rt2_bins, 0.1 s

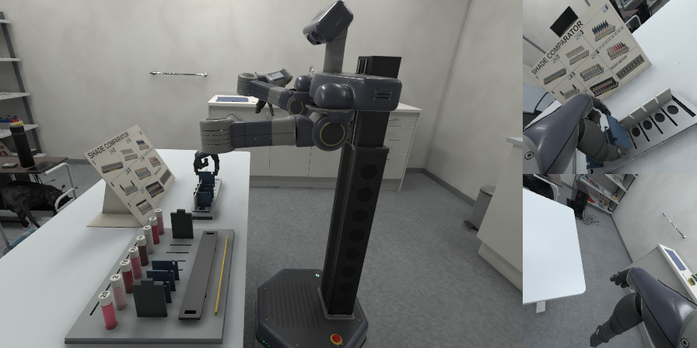R 222 -672 265, 0 0 -100, 77 -64 0, 96, tips 15 -12 123, 21 106 124, 4 106 125, -13 107 122, -28 104 102. L 472 -78 122, 0 1 -100, -100 -1 0, 39, tips 15 -10 125, 16 -83 126, 6 -45 63, -10 -43 56, -22 -42 51. Base. Camera 288 955 550, -3 -92 -38, -100 2 4

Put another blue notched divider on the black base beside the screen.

0 128 128 128 128 128 128 0 128 128 128 128 128 128 128 128 128 128 128 128 128 128 128 128 128 127 128 128 128 191 128 128 128 128 128 128 128 128 128 128 128 128 128 128 128 128 128 128
